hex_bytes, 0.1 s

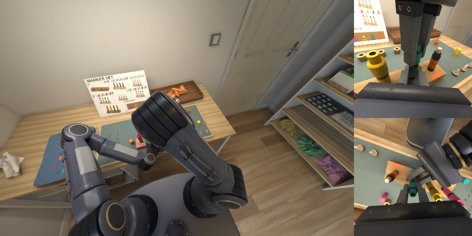R -103 625 385, 0 100 0, -76 0 -65, 23. L -103 678 386, 19 39 90, 98 0 -21, 21. Base. Camera 757, 0 79 61, 100 0 0

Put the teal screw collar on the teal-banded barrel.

7FF8017FB801800845B2D800800800800800800D99800800800
